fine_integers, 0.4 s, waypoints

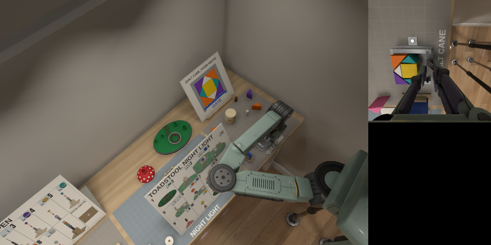R 490 -160 56, 0 0 -100, -99 11 0, 16. Base. Camera 392 419 1119, 40 -33 -86, -76 -63 -11
49038,-16002,5616,20894,-23439,14,1618,0,0,0

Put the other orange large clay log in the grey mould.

49032,-16000,6611,20891,-23443,12,2773,3,16,1
